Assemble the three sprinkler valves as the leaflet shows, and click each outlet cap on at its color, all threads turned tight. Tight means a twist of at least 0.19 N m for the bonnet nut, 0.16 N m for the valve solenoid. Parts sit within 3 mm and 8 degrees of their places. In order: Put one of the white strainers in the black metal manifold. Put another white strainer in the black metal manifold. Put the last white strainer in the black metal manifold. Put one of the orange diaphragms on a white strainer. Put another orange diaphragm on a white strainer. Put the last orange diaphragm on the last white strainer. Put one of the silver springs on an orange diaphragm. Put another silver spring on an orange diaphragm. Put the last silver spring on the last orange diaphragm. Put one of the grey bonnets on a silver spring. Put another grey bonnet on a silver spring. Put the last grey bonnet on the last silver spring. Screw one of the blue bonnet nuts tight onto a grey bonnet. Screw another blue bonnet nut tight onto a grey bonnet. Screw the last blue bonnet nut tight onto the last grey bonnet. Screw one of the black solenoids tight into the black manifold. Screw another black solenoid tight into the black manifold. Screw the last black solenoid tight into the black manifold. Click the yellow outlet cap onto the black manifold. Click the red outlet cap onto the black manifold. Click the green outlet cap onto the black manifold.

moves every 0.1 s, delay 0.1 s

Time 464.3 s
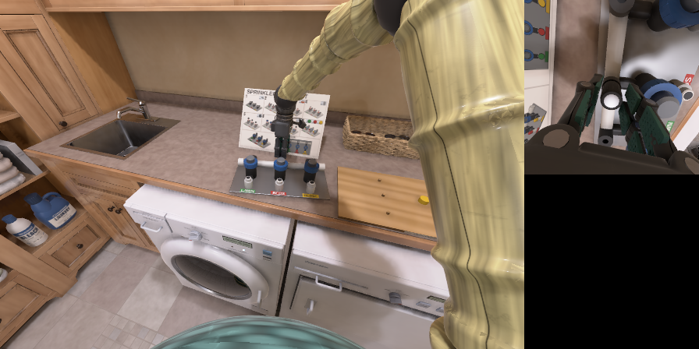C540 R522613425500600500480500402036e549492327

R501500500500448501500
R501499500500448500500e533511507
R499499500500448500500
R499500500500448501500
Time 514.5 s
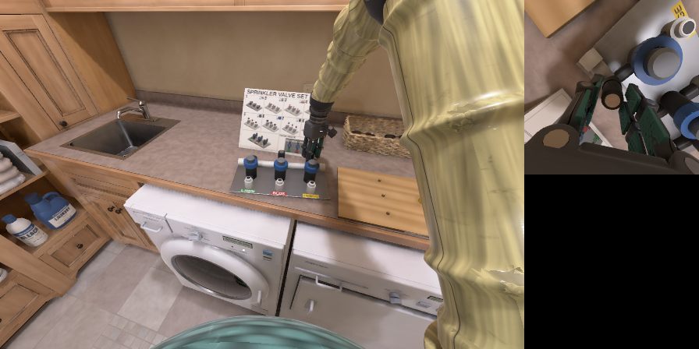C540 R553614421500600500412500453036e542488323

hold
R499500499
R500500499500500500464
hold
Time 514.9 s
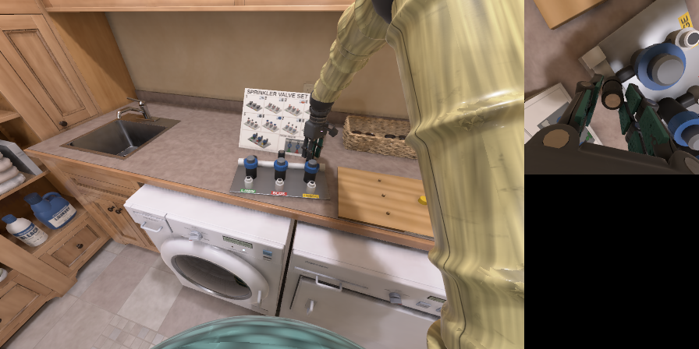C540 R553614421500600500416500446036e543488323

hold
hold
R501499500500502500500
R501500500500509500500e499500499
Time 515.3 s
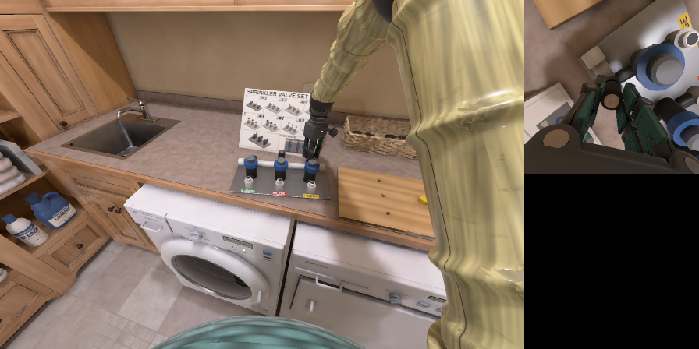C540 R553614421500600500416500445027e544488323

R501500500500518500500
R501500500500529500500
R501500501500534500500
R501500500500530499500
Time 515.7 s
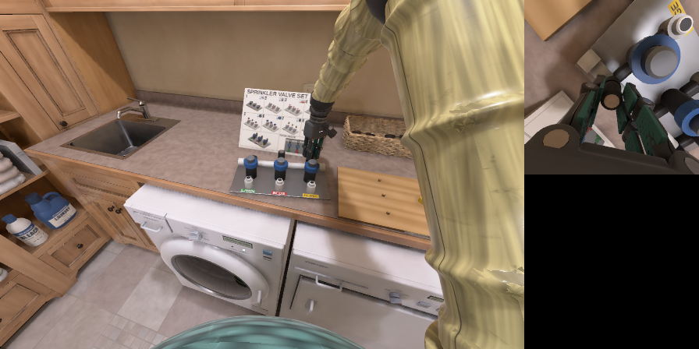C540 R553614421499600500406499466028e540488323

R501500500500521499500
R501500500500512499500
R500500501
hold
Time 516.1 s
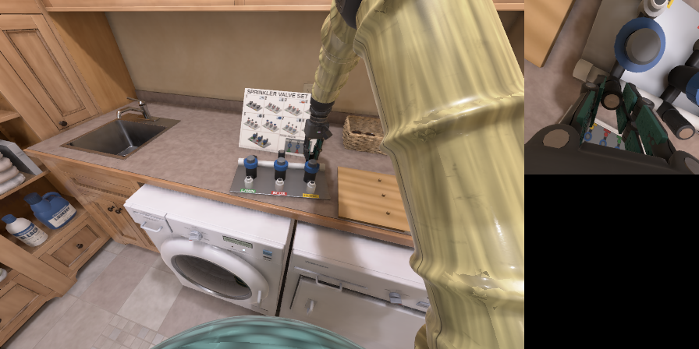C540 R553614421500600500400500496027e534490323

hold
R500500501501501500510
R500500501501501500509
R500500500
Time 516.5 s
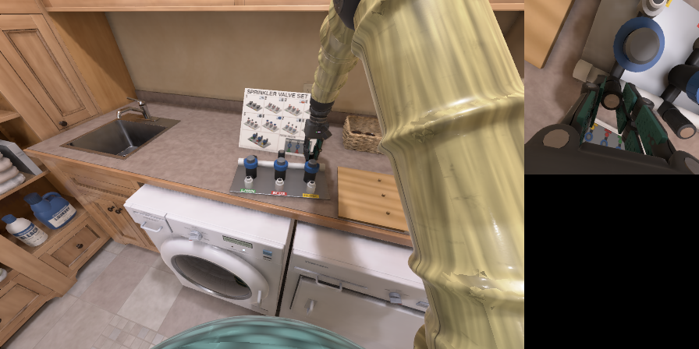C540 R553614421500600500400500496029e534490323

hold
R499498500
R500491500
R500484500
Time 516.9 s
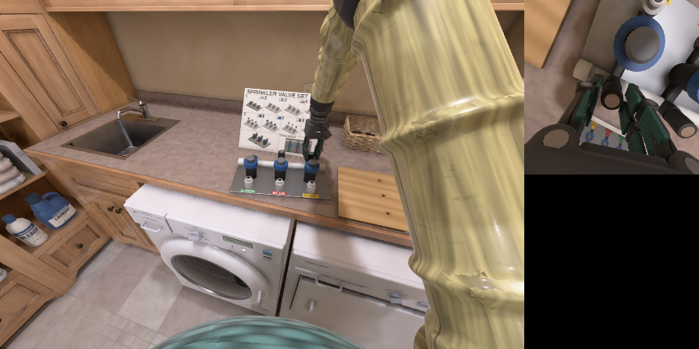C540 R553614421500600500400500497036e533490323

R501476499500499500500
R505472497499496500507
R517474491500488500500e519483487
R530479486500480500500e533479485
